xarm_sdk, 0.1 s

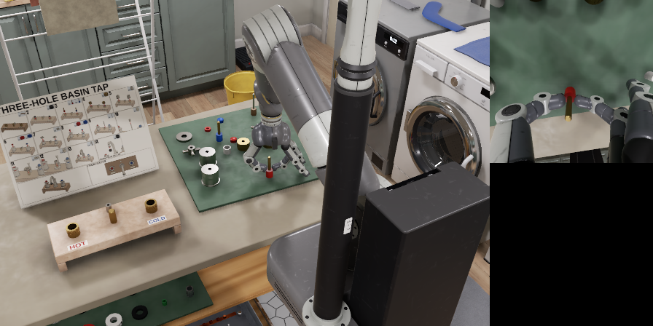R 567 -73 38, 0 0 -100, -32 -95 0, 14, tips 0 -22 159, 30 104 172, 0 15 161, -30 104 173. Base. Camera -552 558 1054, 71 -35 -61, -45 -89 -2
arm.set_servo_cartesian([567.1, -73.2, 38.3, -179.8, 0.0, -18.8])
arm.set_gripper_position(75)
arm.move_thumb(0.0, -21.9, 158.7)
arm.move_index(30.3, 104.5, 171.8)
arm.move_middle(0.0, 14.9, 160.7)
arm.move_ring(-30.3, 104.0, 172.8)
base.move(0.0, 0.0, 0.0)

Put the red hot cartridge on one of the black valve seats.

arm.set_servo_cartesian([565.9, -55.7, 55.1, -179.8, 0.0, -16.3])
arm.set_gripper_position(0)
arm.move_thumb(0.0, -10.9, 152.3)
arm.move_index(30.3, 98.4, 174.8)
arm.move_middle(0.0, -3.0, 149.7)
arm.move_ring(-30.3, 108.0, 170.0)
base.move(0.1, 0.0, 0.0)
